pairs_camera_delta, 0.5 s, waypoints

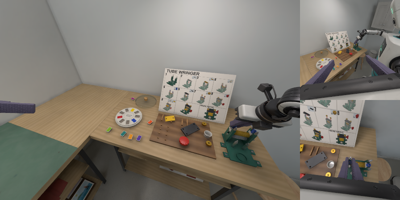R 407 116 476, 15 42 89, 96 17 -24, 13. L -277 42 195, 86 10 50, 46 30 -84, 128. Base. Camera 489, 0 -81 -58

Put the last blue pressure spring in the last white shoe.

R: position x=+0 y=+5 z=+4 rotation rx=+0.1 ry=+0.0 rz=+0.0 grip=+10 | base forward=+0 left=+0 turn_left=+0.0
